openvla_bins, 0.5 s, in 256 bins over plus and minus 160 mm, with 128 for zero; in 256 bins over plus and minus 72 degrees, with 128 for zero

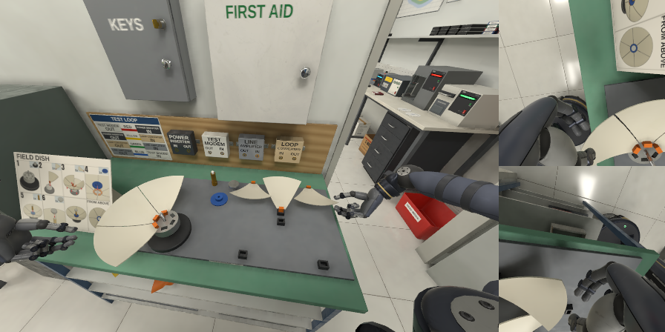R 335 140 628, -87 4 49, 13 98 15, 26, tips 15 27 124, 23 67 125, 6 67 125, -10 40 66, -21 39 60. L -484 186 446, 81 22 54, 45 -83 -34, 26, tips 15 -26 125, 23 -68 126, 7 -67 125, -10 -40 66, -21 -39 60. Base. Camera 1469, 0 -79 -61

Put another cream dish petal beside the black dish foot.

127 136 156 128 128 128 67 128 128 128 128 128 128 128 128 128 128 128 128 128 128 128 128 128 128 128 128 128 70 128 128 128 128 128 128 128 128 128 128 128 128 128 128 128 128 128 128
